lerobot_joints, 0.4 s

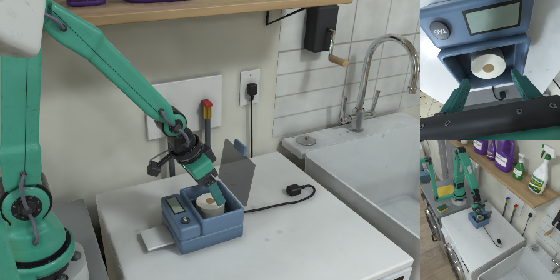R joints -3 6 136 13 0, 385 20 956, 42 2 -91, -5 100 0, 77. Camera 56 -704 1498, 37 81 -46, 91 -41 -1
{"j1.pos": -3.0, "j2.pos": 5.5, "j3.pos": 136.4, "j4.pos": 13.2, "j5.pos": -0.1, "grip.pos": 70}

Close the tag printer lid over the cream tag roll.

{"j1.pos": -2.7, "j2.pos": -0.4, "j3.pos": 122.0, "j4.pos": 37.1, "j5.pos": 1.7, "grip.pos": 70}
